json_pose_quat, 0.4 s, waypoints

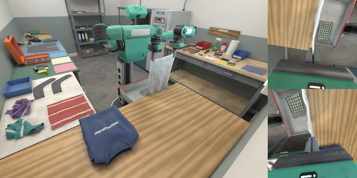R 486 -116 1202, -1 0 -100, 100 -1 -1, 3. L 485 136 1185, -1 1 -100, -100 0 1, 3. Base. Camera 1130 -772 1555, -66 49 -58, 58 81 3
{"right": {"position": [0.486, -0.116, 1.202], "rotation": [0.002, -0.709, -0.705, 0.004], "gripper": 0.003}, "left": {"position": [0.485, 0.136, 1.185], "rotation": [0.003, 0.706, -0.708, -0.007], "gripper": 0.003}, "base": [0.000, 0.000, 0.000]}

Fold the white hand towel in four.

{"right": {"position": [0.546, -0.117, 1.193], "rotation": [0.000, -0.707, -0.708, 0.004], "gripper": 0.001}, "left": {"position": [0.546, 0.136, 1.176], "rotation": [0.000, 0.709, -0.705, 0.000], "gripper": 0.001}}
